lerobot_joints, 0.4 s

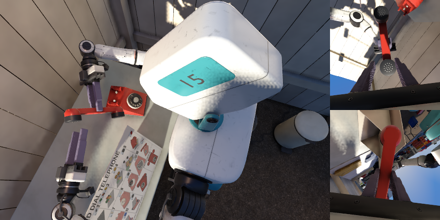R joints 61 8 -31 54 109 -104 148, 482 35 312, -48 83 -27, -72 -20 66, 31. L joints 26 66 -26 108 -30 46 -34, 476 153 357, 30 -95 -2, 69 23 -68, 56. Torso joints 394. Base. Camera 114 216 1058, 13 -34 -93, -95 -33 -1
{"right_j1.pos": 61.4, "right_j2.pos": 7.5, "right_j3.pos": -30.5, "right_j4.pos": 54.1, "right_j5.pos": 109.5, "right_j6.pos": -103.7, "right_j7.pos": 148.4, "right_grip.pos": 24, "left_j1.pos": 26.2, "left_j2.pos": 65.7, "left_j3.pos": -26.0, "left_j4.pos": 108.2, "left_j5.pos": -30.5, "left_j6.pos": 46.0, "left_j7.pos": -33.6, "left_grip.pos": 44, "t1.pos": 393.7, "forward.pos": 0.0, "left.pos": 0.0, "turn_left.pos": 0.0}

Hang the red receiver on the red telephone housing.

{"right_j1.pos": 66.0, "right_j2.pos": 13.3, "right_j3.pos": -38.8, "right_j4.pos": 57.1, "right_j5.pos": 105.6, "right_j6.pos": -104.7, "right_j7.pos": 142.2, "right_grip.pos": 0, "left_j1.pos": 34.2, "left_j2.pos": 69.2, "left_j3.pos": -25.2, "left_j4.pos": 107.7, "left_j5.pos": -29.2, "left_j6.pos": 48.6, "left_j7.pos": -25.6, "left_grip.pos": 44, "t1.pos": 392.5, "forward.pos": 0.0, "left.pos": 0.0, "turn_left.pos": 0.0}
